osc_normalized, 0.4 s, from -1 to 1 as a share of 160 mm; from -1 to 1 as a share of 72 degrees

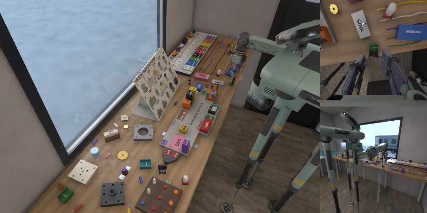R 515 -230 909, 0 0 -100, 15 -99 0, 45. Base. Camera -72 1039 1814, 53 -50 -69, -69 -72 0

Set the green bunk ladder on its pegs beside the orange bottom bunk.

[0.004, 0.003, -0.136, 0.000, 0.000, -0.011, 0.25, 0.000, 0.000, 0.000]
